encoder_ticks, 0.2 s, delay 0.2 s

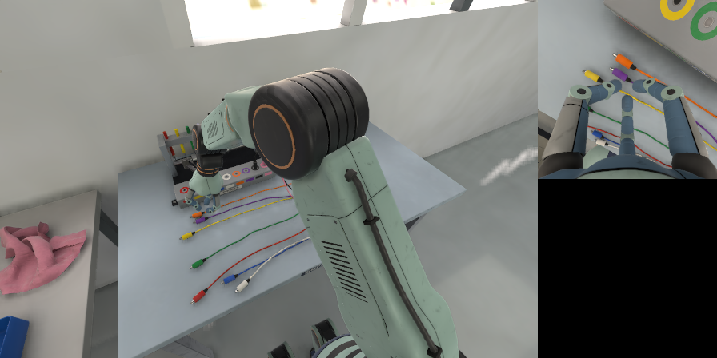R joints -13 29 90 16 48 93, 509 189 64, 1 26 -97, -1 -97 -26, 19, tips 0 -18 146, 15 9 146, -15 8 146. Torso joints 233. Base. Camera 47 177 631, 62 -29 -73, -42 -91 0
1895,2381,3076,2235,2598,3108,19,0,-18,146,15,9,146,-15,8,146,233,0,0,2048

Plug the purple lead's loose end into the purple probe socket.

1892,2384,3083,2247,2587,3107,20,0,-18,147,16,9,146,-15,9,147,233,0,0,2048
